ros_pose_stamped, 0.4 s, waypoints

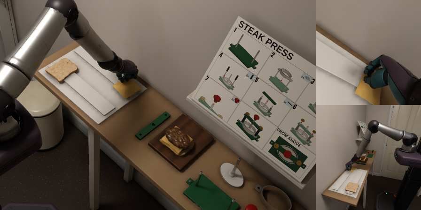R 669 84 873, 0 0 -100, 100 -1 0, 4, tips 14 37 124, 23 56 125, 6 56 125, -10 40 64, -21 40 58. Camera -261 -791 2327, 50 37 -78, 69 -72 11
pose: {position: {x: 0.6685, y: 0.0840, z: 0.8731}, orientation: {x: 0.710, y: 0.705, z: 0.001, w: 0.001}}
gripper: {position: 0.0042}
thumb: {thumb_x: 0.0145, thumb_y: 0.0365, thumb_z: 0.1240}
index: {index_x: 0.0234, index_y: 0.0556, index_z: 0.1250}
middle: {middle_x: 0.0063, middle_y: 0.0559, middle_z: 0.1248}
ring: {ring_x: -0.0097, ring_y: 0.0403, ring_z: 0.0641}
little: {little_x: -0.0213, little_y: 0.0397, little_z: 0.0578}

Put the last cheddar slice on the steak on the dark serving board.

pose: {position: {x: 0.6724, y: 0.0918, z: 0.8722}, orientation: {x: 0.703, y: 0.711, z: 0.000, w: 0.001}}
gripper: {position: 0.0039}
thumb: {thumb_x: 0.0152, thumb_y: 0.0368, thumb_z: 0.1238}
index: {index_x: 0.0235, index_y: 0.0564, index_z: 0.1252}
middle: {middle_x: 0.0064, middle_y: 0.0559, middle_z: 0.1249}
ring: {ring_x: -0.0098, ring_y: 0.0403, ring_z: 0.0637}
little: {little_x: -0.0213, little_y: 0.0388, little_z: 0.0588}
